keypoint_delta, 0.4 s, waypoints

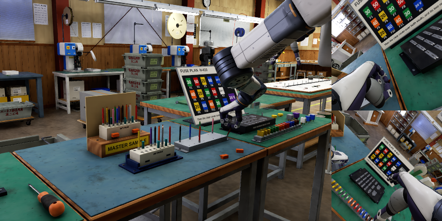R 547 51 1380, 0 100 0, -80 0 59, 96, tips 15 -12 123, 21 106 124, 4 106 125, -13 107 122, -28 104 102. L 282 330 1240, 1 100 5, 71 3 -71, 0, tips 18 -36 107, 19 -52 108, 6 -44 66, -10 -42 59, -22 -41 53. Base. Camera 372, 0 20 98, 100 -2 0

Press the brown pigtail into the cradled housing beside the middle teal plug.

R500500500 L498492499488499486488500486t499496498i501503498m500500501r500500500l500500500 B500500500
